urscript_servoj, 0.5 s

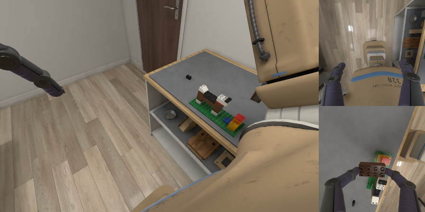R joints 132 15 81 122 65 30 22, 144 -570 182, 0 -1 -100, -19 98 0, 56, tips 0 -36 145, 0 37 146. L joints 170 -6 -120 83 -61 81 -91, 279 51 399, 0 0 -100, 0 -100 0, 126, tips 0 75 146, 0 -74 147. Torso joints 444. Base. Head -38 48. Camera 87 -51 511, 53 -41 -74, -62 -79 0
servoj([2.3040, 0.2577, 1.4111, 2.1230, 1.1351, 0.5267, 0.3905]) # right
rq_move(141) # right
set_thumb([0.000, -0.036, 0.145]) # right
set_index([0.000, 0.037, 0.146]) # right
servoj([2.9600, -0.1090, -2.0952, 1.4448, -1.0592, 1.4143, -1.5800]) # left
rq_move(0) # left
set_thumb([0.000, 0.075, 0.146]) # left
set_index([0.000, -0.074, 0.147]) # left
set_torso([0.444])
set_base([0.000, 0.000, 0.0000])
set_head([-0.6633, 0.8357])

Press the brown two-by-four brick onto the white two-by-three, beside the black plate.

servoj([2.2174, 0.0148, 1.6347, 2.1428, 1.1606, 0.4591, 0.8752]) # right
rq_move(170) # right
set_thumb([0.000, 0.000, 0.132]) # right
set_index([0.000, -0.015, 0.123]) # right
servoj([2.9603, -0.1099, -2.0924, 1.4439, -1.0600, 1.4148, -1.5779]) # left
set_base([0.000, 0.000, 0.0002])
